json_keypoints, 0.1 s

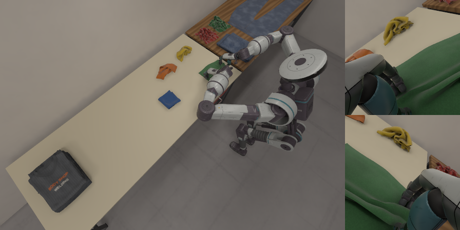R 682 -140 825, 4 0 -100, 100 0 4, 38, tips 21 32 152, 30 90 155, 6 91 154. L 679 85 822, 3 0 -100, -100 0 -3, 36, tips 22 -32 152, 30 -87 154, 5 -89 154. Base. Camera 270 1105 2178, 27 -33 -90, -74 -68 2
{"right": {"points": [678.3, -140.3, 945.0, 653.5, -139.9, 824.1, 711.5, -140.2, 826.1], "thumb": [21.5, 32.1, 152.2], "index": [29.9, 89.8, 154.5], "middle": [5.8, 91.3, 154.3]}, "left": {"points": [675.6, 85.1, 942.0, 651.5, 85.4, 821.2, 707.0, 85.5, 822.9], "thumb": [22.0, -32.3, 152.3], "index": [29.8, -87.2, 154.1], "middle": [5.5, -89.1, 154.1]}, "base": [0.0, 0.0, 0.000]}

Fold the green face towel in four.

{"right": {"points": [677.9, -140.6, 940.5, 645.9, -140.3, 819.2, 719.1, -140.6, 822.0], "thumb": [21.4, 20.0, 153.2], "index": [29.9, 94.1, 154.2], "middle": [5.8, 94.4, 154.7]}, "left": {"points": [675.9, 85.2, 939.5, 644.9, 85.6, 818.5, 714.3, 85.7, 820.6], "thumb": [21.0, -22.1, 153.3], "index": [29.8, -93.2, 154.5], "middle": [5.5, -92.6, 154.4]}, "base": [0.0, -0.1, 0.000]}
